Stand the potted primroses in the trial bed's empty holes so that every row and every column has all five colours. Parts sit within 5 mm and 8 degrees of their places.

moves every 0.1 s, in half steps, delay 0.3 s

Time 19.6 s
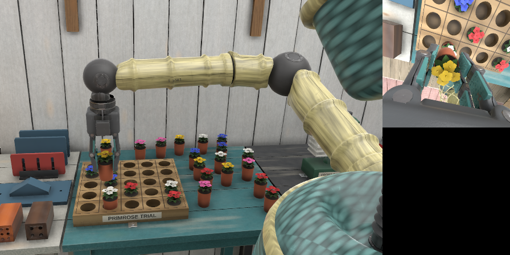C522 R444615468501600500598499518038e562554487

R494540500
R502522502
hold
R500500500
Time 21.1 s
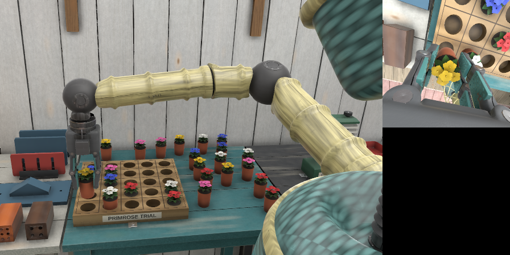C522 R437627466500600500599500517038e555559486

R500544500
R500536500
R500524500
R500512498
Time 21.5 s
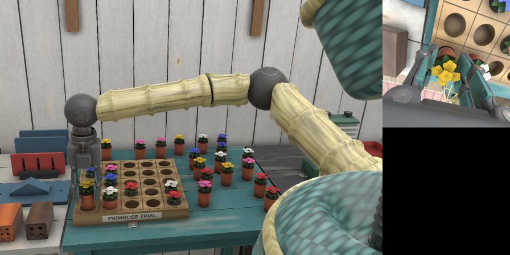C522 R437638466500600500599500517038e554564487

hold
hold
hold
R500502500500500500508
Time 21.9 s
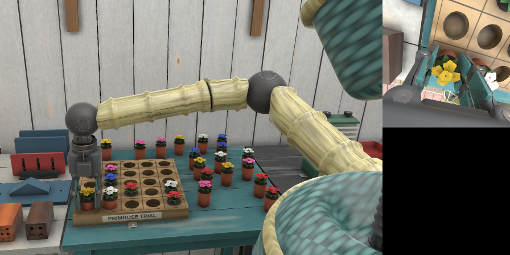C522 R437641466500600500599500517038e554566487

hold
hold
hold
R500488500
R500468500
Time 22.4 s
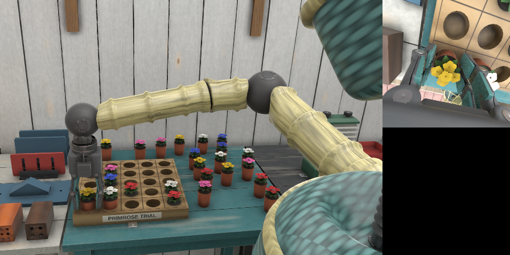C522 R437641466500600500599500517046e554566487

R502446500
R506430500
R526438507500500500510
R559464518
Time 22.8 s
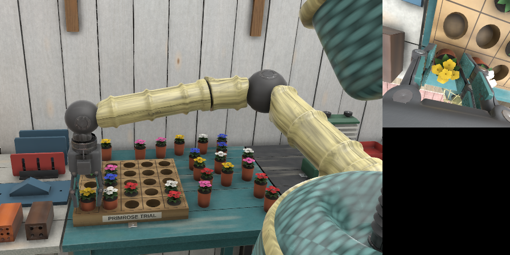C522 R437637466500600500599500517046e555563487

R585486527
R599496530
R603498530500498498500
R603500530e603508520
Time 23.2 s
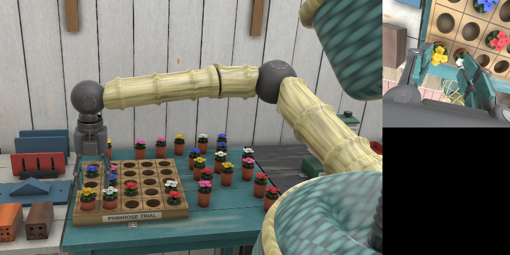C522 R449626470499600500599501517056e567558489

R603500530
R603502532
R603500530
R603498530
